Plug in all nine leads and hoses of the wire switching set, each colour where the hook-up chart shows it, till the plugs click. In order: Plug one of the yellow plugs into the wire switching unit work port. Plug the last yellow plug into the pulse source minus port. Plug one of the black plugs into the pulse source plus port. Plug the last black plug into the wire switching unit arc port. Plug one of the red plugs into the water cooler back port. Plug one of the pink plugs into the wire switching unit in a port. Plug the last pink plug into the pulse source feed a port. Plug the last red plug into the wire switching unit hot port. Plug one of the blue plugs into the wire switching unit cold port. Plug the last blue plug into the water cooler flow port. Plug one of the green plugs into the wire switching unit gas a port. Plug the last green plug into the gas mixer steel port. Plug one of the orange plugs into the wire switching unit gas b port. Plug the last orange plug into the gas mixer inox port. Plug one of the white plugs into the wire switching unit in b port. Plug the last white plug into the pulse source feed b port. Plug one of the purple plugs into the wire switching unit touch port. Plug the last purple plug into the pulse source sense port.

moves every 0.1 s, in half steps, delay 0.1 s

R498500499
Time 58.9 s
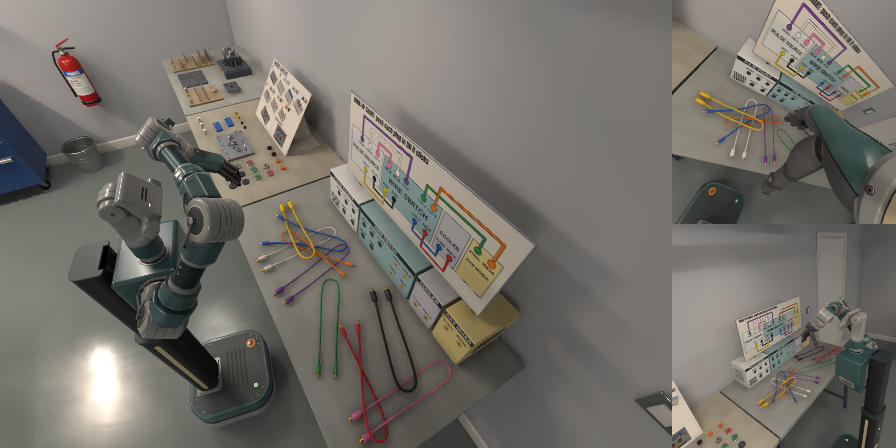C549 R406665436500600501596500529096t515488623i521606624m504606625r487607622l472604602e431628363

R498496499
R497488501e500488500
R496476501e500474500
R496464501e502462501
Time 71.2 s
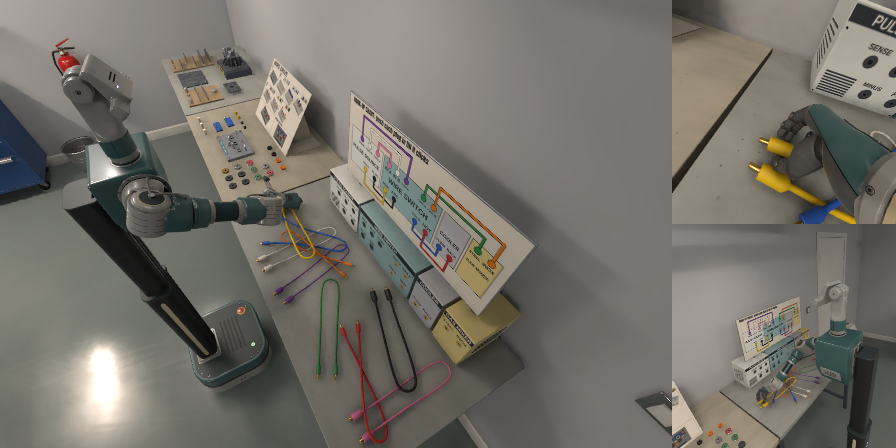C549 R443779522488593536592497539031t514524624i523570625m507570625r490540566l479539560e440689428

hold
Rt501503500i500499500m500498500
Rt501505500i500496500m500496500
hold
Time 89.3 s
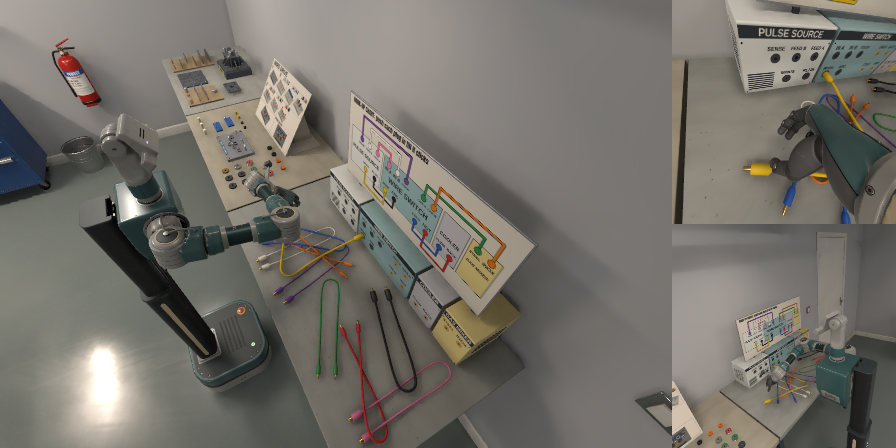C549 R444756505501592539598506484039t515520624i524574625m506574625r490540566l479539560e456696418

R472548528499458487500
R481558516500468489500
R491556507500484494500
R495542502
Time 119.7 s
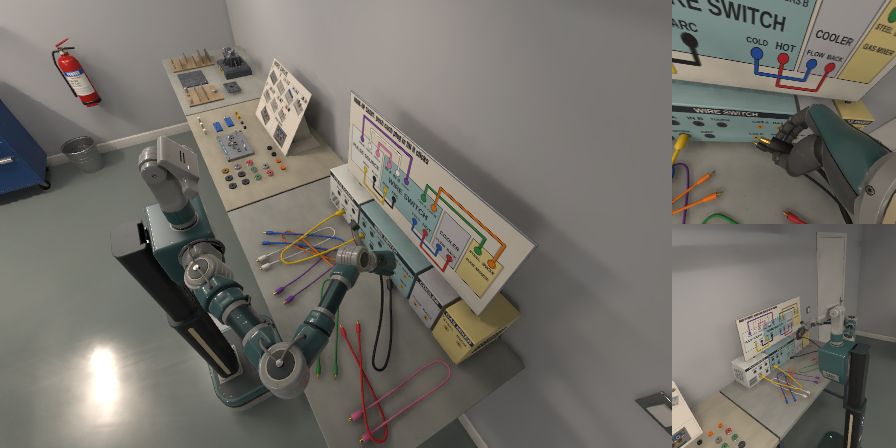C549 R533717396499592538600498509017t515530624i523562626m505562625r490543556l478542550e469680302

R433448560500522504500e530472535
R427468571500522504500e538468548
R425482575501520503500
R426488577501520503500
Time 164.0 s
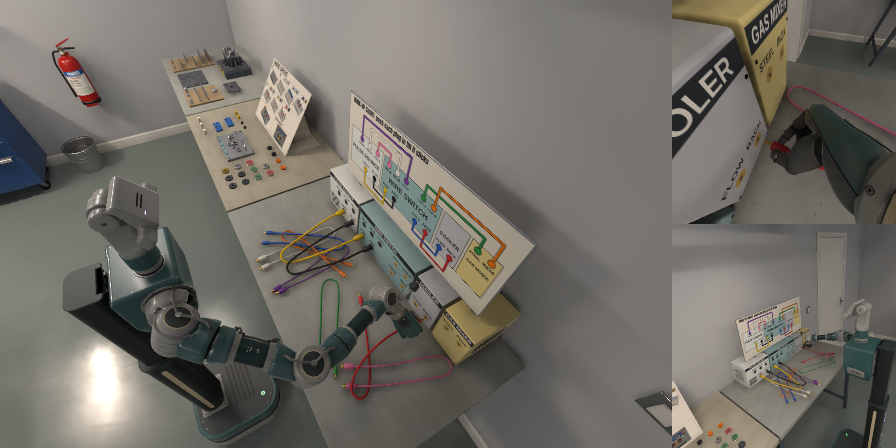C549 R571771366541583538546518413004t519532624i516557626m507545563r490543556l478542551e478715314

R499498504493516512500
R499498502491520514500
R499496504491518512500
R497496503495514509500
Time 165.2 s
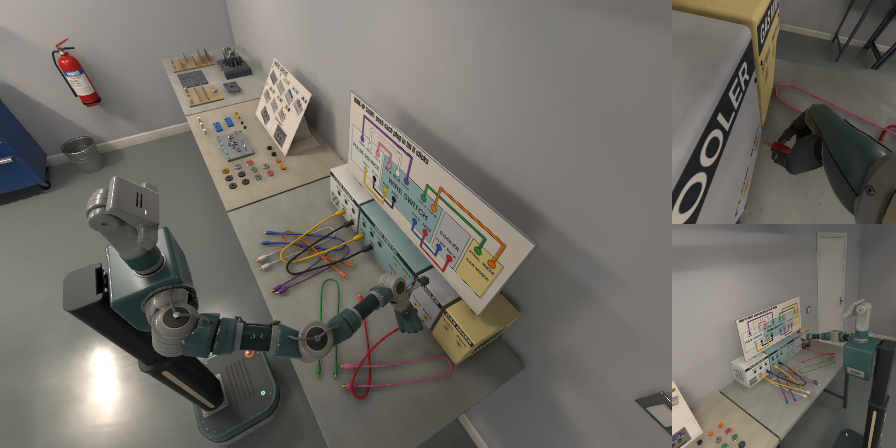C549 R571771366536590526528516405004t517532625i516557626m507545563r490543556l478542551e480712329

hold
hold
hold
hold
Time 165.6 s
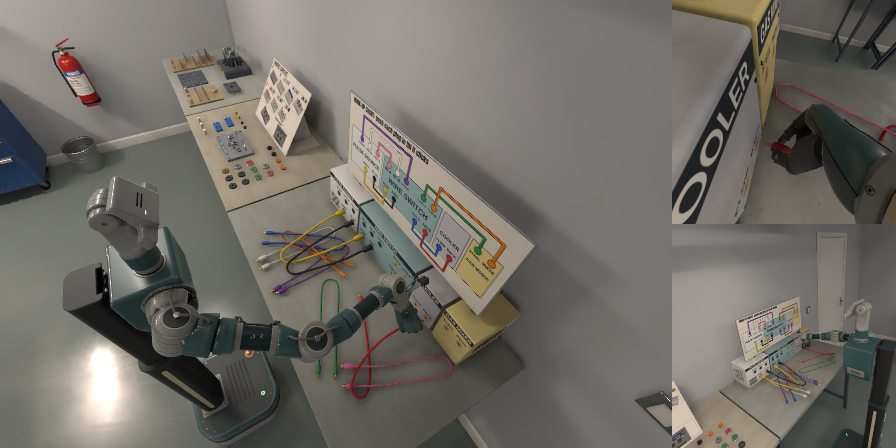C549 R571771366536590526528516405004t517532625i516557626m507545563r490543556l478542551e480712329

hold
hold
Rt503520493
R497496503
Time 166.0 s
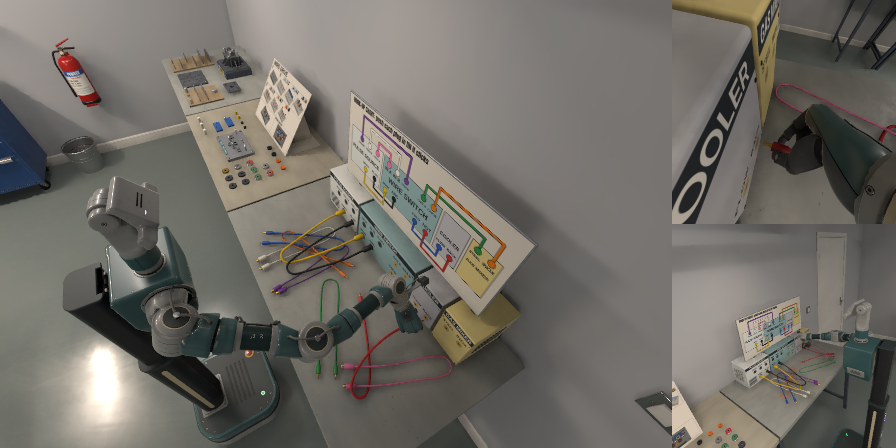C549 R571771366536590526528516405004t517532625i516557626m507545563r490543556l478542551e480712329

R498492506
R498490510
R500492511
R501492509
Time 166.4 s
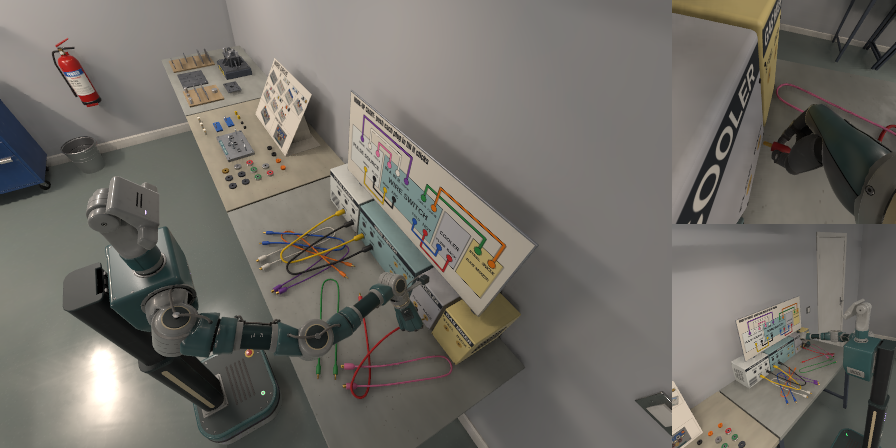C549 R572770368536590526528516405004t517532624i516557626m507545563r490543556l478542551e480712330

R504494508500498500500
R506496507
R507498503501494498500
R507500498502486494500
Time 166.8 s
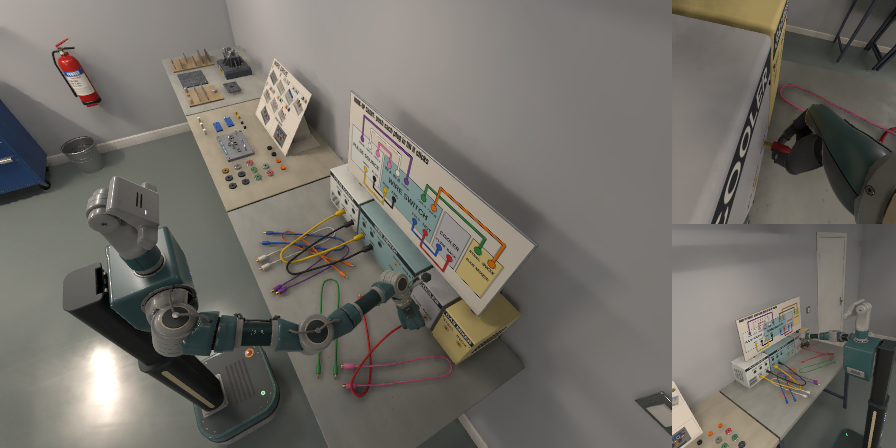C549 R573770369536590526529516406004t517532624i516557626m507545563r490543556l478542551e481711333

R508502496503480492500t503520493i504479491
R507500498505482493500t504525490i505474488
Rt505529488i506471485
R499498502t506533485i507467482
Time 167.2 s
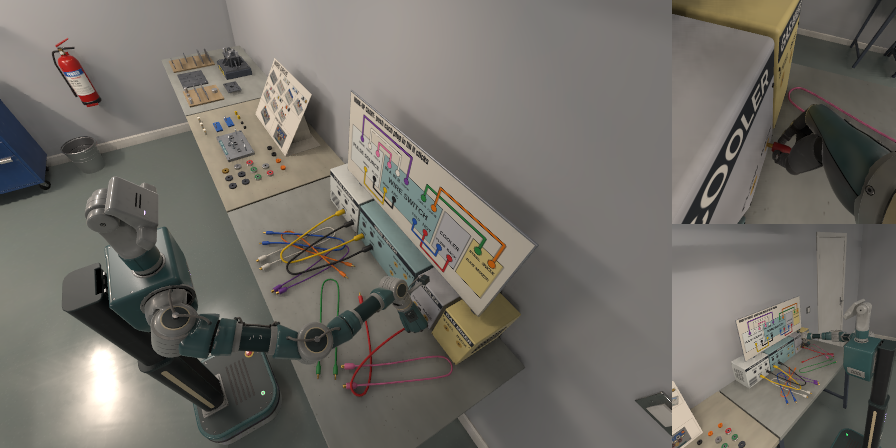C549 R575770368536588532541517410004t516532624i516557626m507545563r490543556l478542551e480712328

Rt506536482i508464479
Rt507540479i509462476
R501498503500502500500
R504498506501504498500
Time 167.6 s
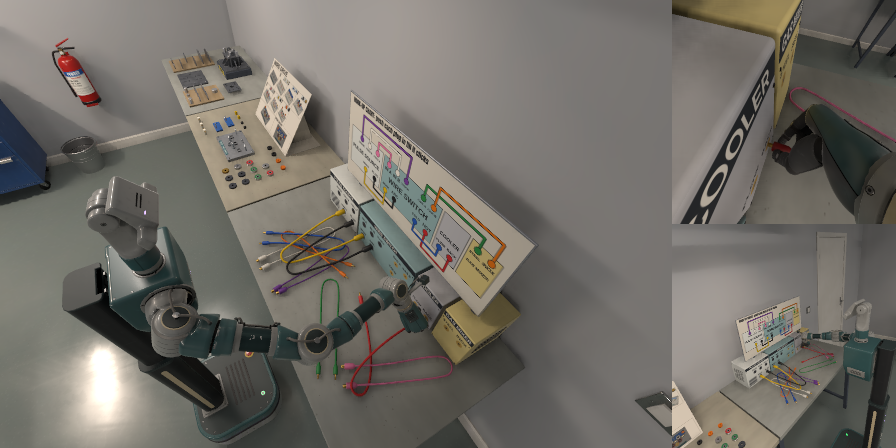C549 R575770368536588532541517410003t517533624i516557626m507545563r490543556l478542551e480712327

R505498508501506498500
R507500511501506498500
R510500512501506498500
R510500514500506500500
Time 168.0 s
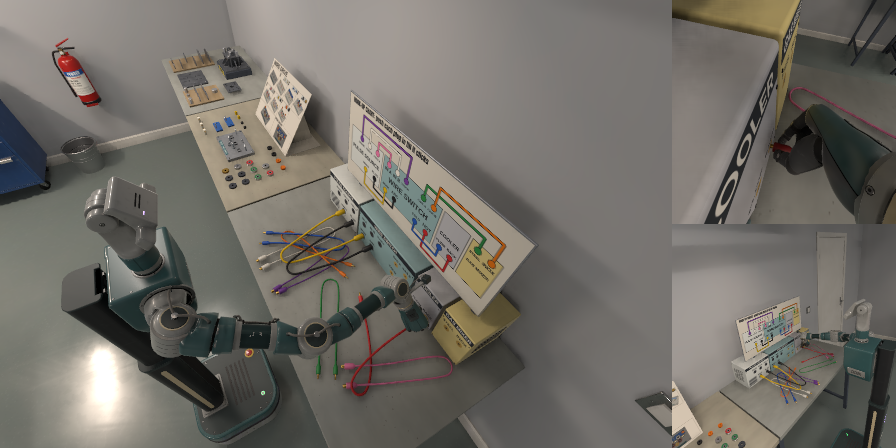C549 R576770369537587531537517409002t514534624i516557626m507545563r490543556l478542551e480712331

R512500515500506500500
R510500514501504498500t511537480i509461475
hold
Rt507537480i509460475
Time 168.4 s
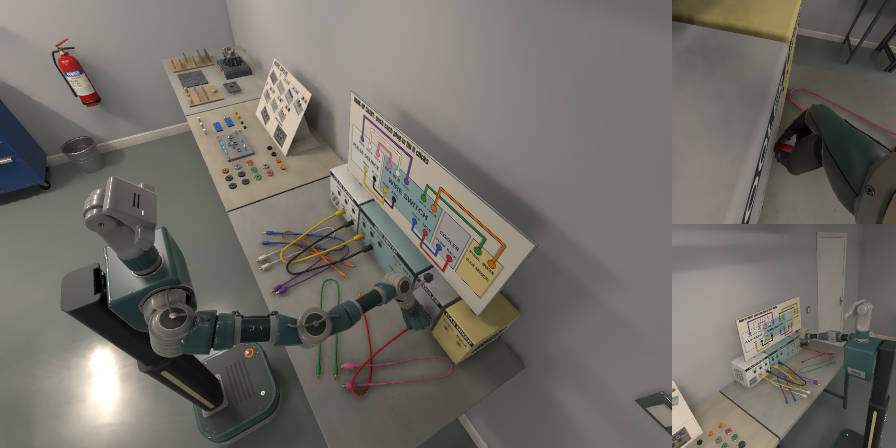C549 R578770370538588529533516407002t513535623i516558626m507545563r490543556l478542551e480710338

hold
Rt507535482i508461477
R500500506t504518494i504479492
R496500500t501499500i500499500
R494500498t501499500i499501500
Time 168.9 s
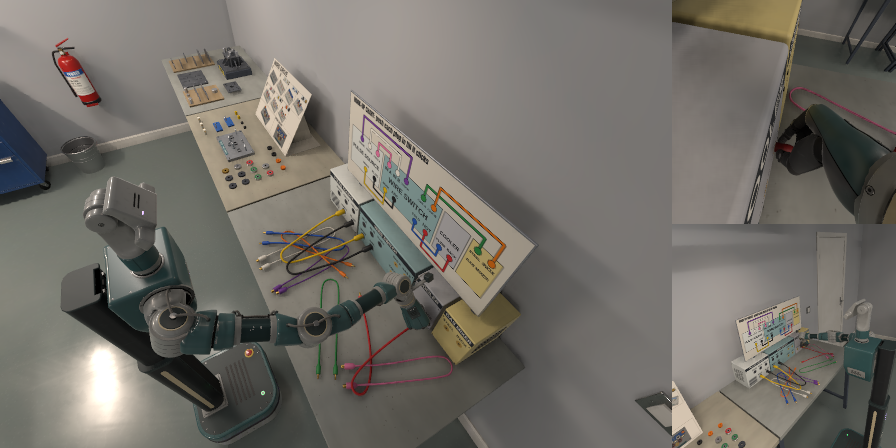C549 R578770370539588529533516407002t512535623i517559626m507545563r490543556l478542551e480710337

Rt501498500i498502500
R494500500t501498500i499502499
Rt501497500i499502499
R487488495t502491501i499508499m500500503r500499502l500499501
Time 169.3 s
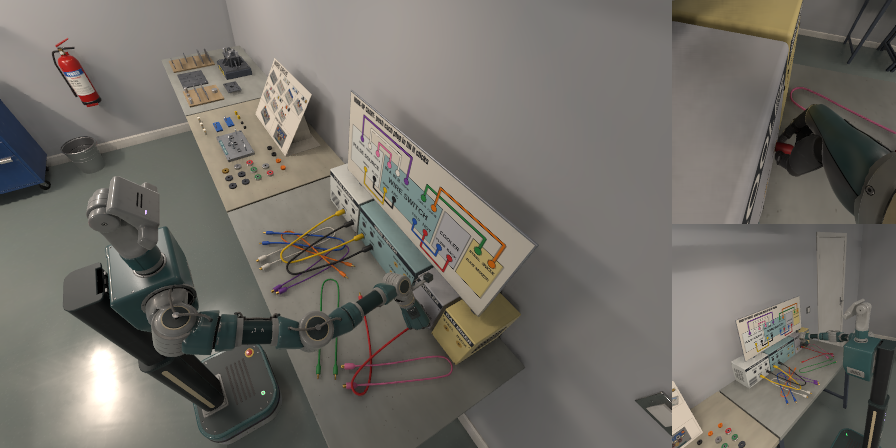C549 R578770370539587530534517407006t512532623i516562626m507545563r490543556l478542551e481711335

R476470489t502495501i499507500m500498507r500498506l501498505
R459456478500506500500t502495501m500497506r500499504l500498504
R441452469500516500500t501495500i500504500m500499506r500497504l501498506
R433458469498530499500t501496500m500501504r500498504
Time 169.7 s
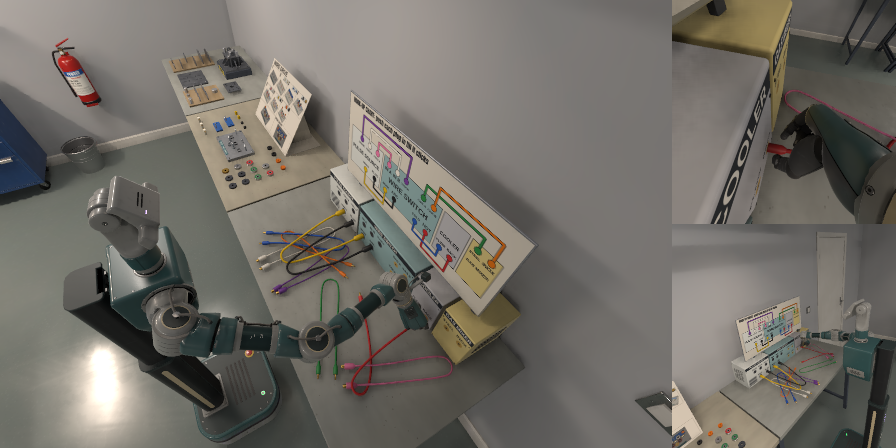C549 R574765368539587529533516407015t514526624i515569626m507543569r490541560l478540554e481710325

R434468471496544499500m500501504l501500504
R438478477496550499500l500500502e504484500
R442484478496552499500r500501502e508472507
R446486478496552499500e510470514
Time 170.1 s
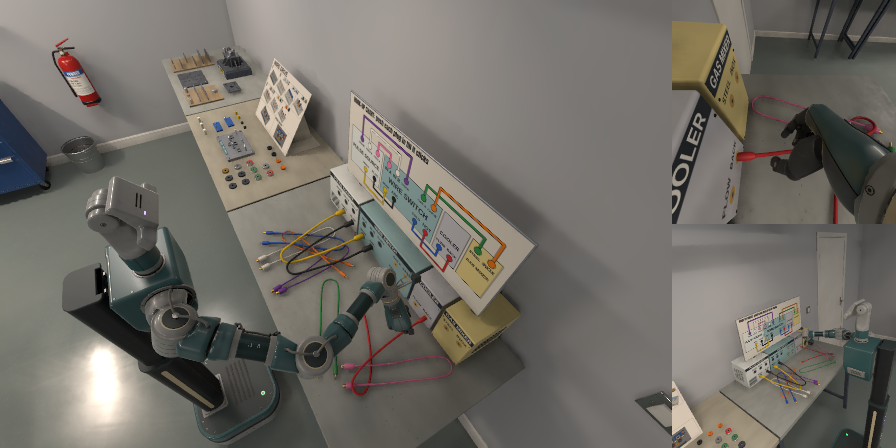C549 R560758361547587516506515401021t515522624i515572626m507544573r490539564l479539559e481709318

R448490479497552501500e508474518
R450490479497552501500e509476522
R452492480496554500500e507476526
R455492483496554500500e505478527
